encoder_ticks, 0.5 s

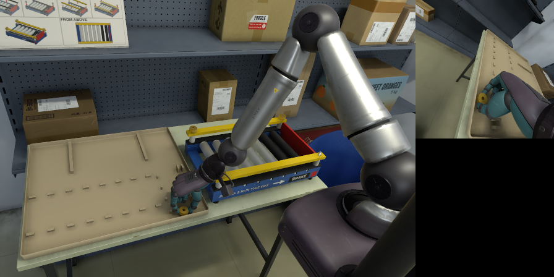R joints -8 56 28 118 152 15 153, 362 300 23, 0 0 -100, 26 97 0, 11, tips 15 28 124, 16 64 125, 7 44 71, -10 40 63, -21 39 57. Torso joints 670. Base. Camera -156 539 710, 71 -38 -59, -39 -91 13
1956,2688,2362,3388,3777,2222,3790,11,15,28,124,16,64,125,7,44,71,-10,40,63,-21,39,57,670,0,0,2048

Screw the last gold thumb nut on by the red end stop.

2220,2593,2624,3439,3694,2002,3782,0,17,43,120,18,48,121,7,44,66,-10,40,58,-21,39,53,670,0,0,2048
